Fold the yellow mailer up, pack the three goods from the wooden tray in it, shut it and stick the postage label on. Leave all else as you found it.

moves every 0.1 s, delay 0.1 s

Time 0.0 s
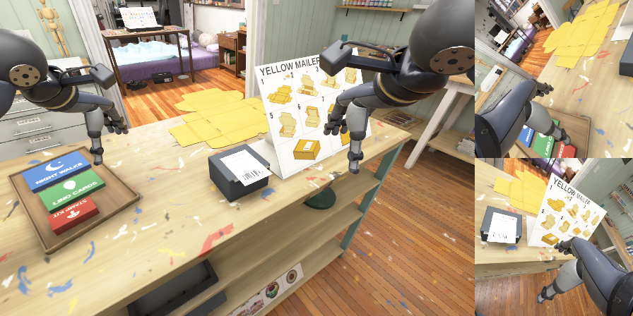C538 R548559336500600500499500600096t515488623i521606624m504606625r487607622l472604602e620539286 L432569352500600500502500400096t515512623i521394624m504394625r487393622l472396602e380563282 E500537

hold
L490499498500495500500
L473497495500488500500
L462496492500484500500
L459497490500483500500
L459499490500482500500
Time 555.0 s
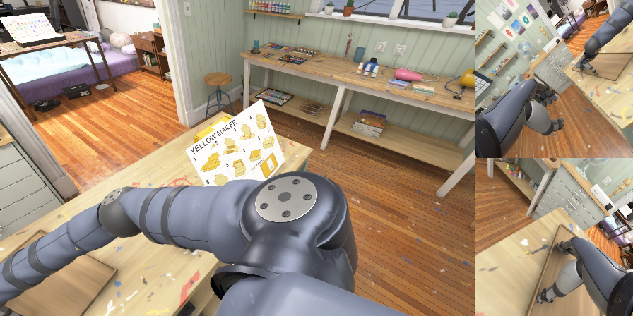C541 R357669293500600500409500541096t515488623i521605624m504606625r487607622l472605602e449592313 L383603205486598515568521429040t515481624i521426625m504425625r488425622l473423609e438555107 E432541

R500501501i500501500
hold
Ri500501499m500501500
hold
hold
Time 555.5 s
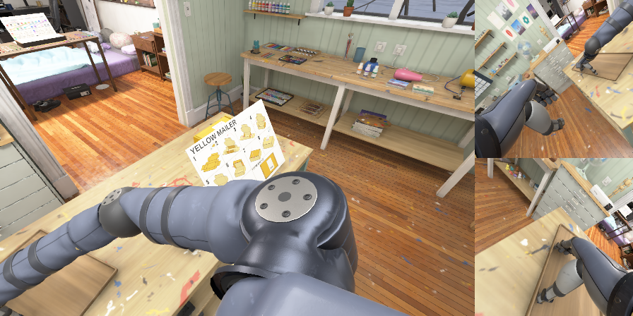C541 R357669293500600500409500541096t515487623i521605624m504606625r487607622l472605602e449592313 L383603205486598515568521429040t515481624i521426625m504425625r488425622l473423609e438555107 E432541

R500500501i500501500
R501497505
R503491509
R504478509
R506466508e503480523
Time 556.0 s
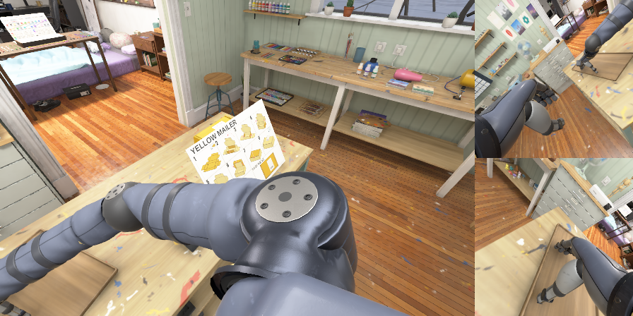C541 R358666295500600500409500541096t515487623i521606624m504606625r487607622l472605602e450591316 L383603205486598515568521429040t515481624i521426625m504425625r488425622l473423609e438555107 E432541

R512459506
R519458505
R526460503
R530462502e516480530
R532464501e516480527
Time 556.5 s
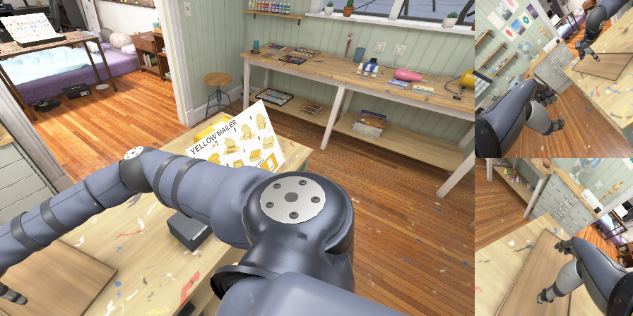C541 R367645298499600500409499541096t515488623i521606624m504606625r487607622l472605602e455581331 L383603205486598515568521429040t515481624i521426625m504425625r488425622l473423609e438555107 E432541

R532464501e517481525
R532463501e517483522
R532463501e517483520
R533464501e517480519
R530466501e516483516
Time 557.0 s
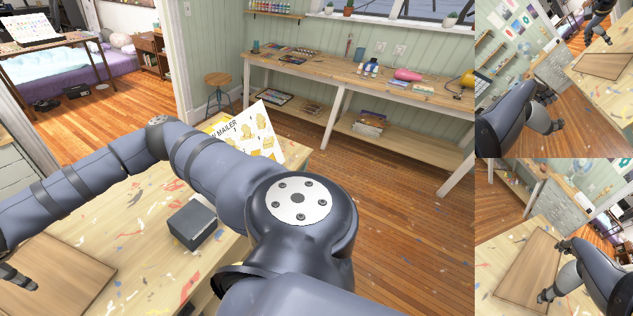C541 R384625299499600500409499541096t515488623i521606624m504606625r487607622l472605602e464571345 L383603205486598515568521429040t515481624i521426625m504425625r488425622l473423609e438554107 E432541

R519478500e510491509
Re502496502
hold
hold
hold
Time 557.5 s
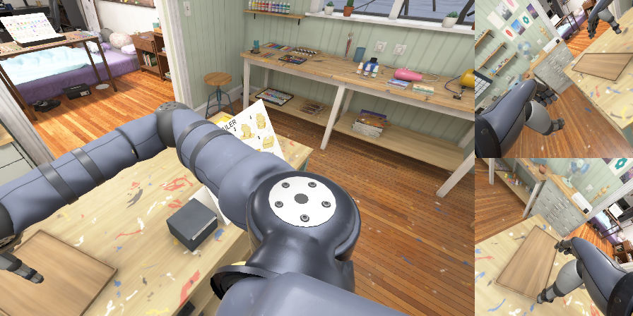C541 R391618299500600500409500541096t515488623i521606624m504606625r487607622l472605602e468566349 L383602205486598515568521429040t515481624i521426625m504425625r488425622l473423609e438554107 E432541

hold
R501499500
R501499500
hold
hold
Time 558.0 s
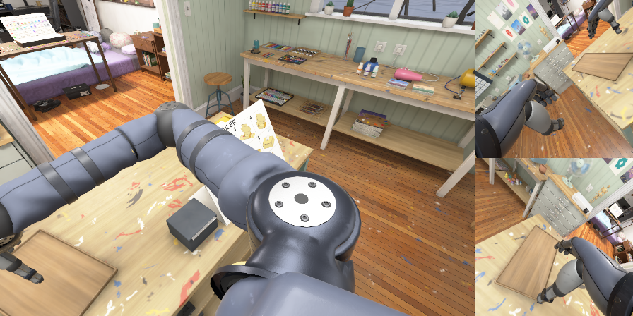C541 R391617299500600500409500541096t515488623i521606624m504606625r487607622l472605602e468566349 L383602205486598515568521429040t515481624i521426625m504425625r488425622l473423609e438554107 E432541

hold
hold
hold
hold
hold
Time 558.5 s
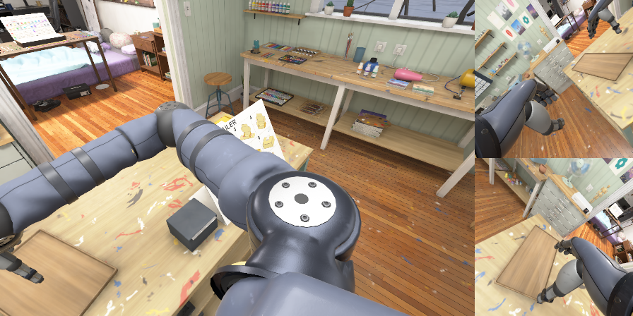C541 R391617299500600500409500541096t515488623i521606624m504606625r487607622l472605602e468566349 L383602205486598515568521429040t515481624i521426625m504425625r488425622l473423609e438554107 E432541

done
